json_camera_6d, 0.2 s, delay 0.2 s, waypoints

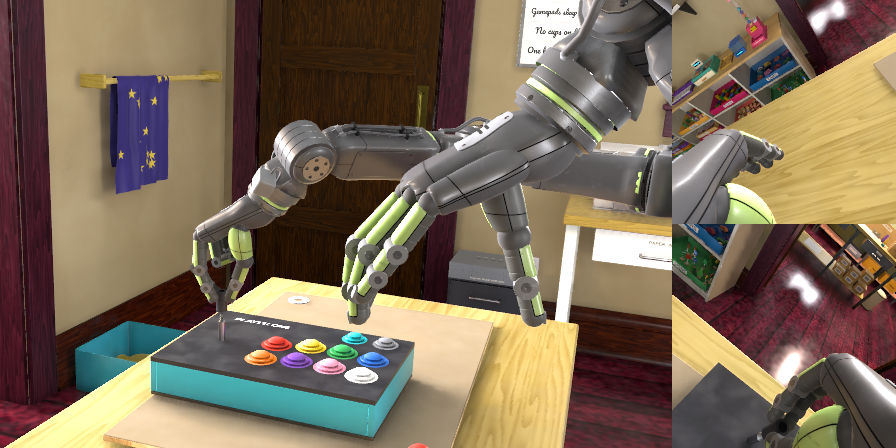R -153 91 1029, -5 98 21, -97 -10 23, 6, tips 15 35 124, 23 56 125, 6 57 125, -10 42 56, -22 42 51. L 76 55 527, -5 97 23, 100 6 -6, 96, tips 15 12 123, 21 -106 124, 4 -106 125, -13 -107 122, -28 -104 102. Base. Camera 461, 5 -97 -23
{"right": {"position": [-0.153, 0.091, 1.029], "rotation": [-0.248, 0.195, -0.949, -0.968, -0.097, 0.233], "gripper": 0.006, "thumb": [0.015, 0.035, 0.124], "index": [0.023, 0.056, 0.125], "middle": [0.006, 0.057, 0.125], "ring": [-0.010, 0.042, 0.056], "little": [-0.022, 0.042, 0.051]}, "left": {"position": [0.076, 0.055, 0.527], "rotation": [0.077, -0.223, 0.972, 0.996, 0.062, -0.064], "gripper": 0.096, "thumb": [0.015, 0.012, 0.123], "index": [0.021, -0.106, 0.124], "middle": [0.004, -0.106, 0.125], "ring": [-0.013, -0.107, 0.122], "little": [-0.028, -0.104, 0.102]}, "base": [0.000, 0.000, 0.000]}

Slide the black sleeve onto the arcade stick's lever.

{"right": {"position": [-0.156, 0.119, 1.036], "rotation": [-0.248, 0.195, -0.949, -0.968, -0.097, 0.233], "gripper": 0.000, "thumb": [0.014, 0.048, 0.120], "index": [0.022, 0.049, 0.123], "middle": [0.006, 0.051, 0.122], "ring": [-0.011, 0.043, 0.056], "little": [-0.022, 0.041, 0.050]}, "left": {"position": [0.076, 0.055, 0.526], "rotation": [0.077, -0.223, 0.972, 0.996, 0.063, -0.064], "gripper": 0.096, "thumb": [0.015, 0.012, 0.123], "index": [0.021, -0.106, 0.124], "middle": [0.004, -0.106, 0.125], "ring": [-0.013, -0.107, 0.122], "little": [-0.028, -0.104, 0.102]}, "base": [0.000, 0.000, 0.001]}
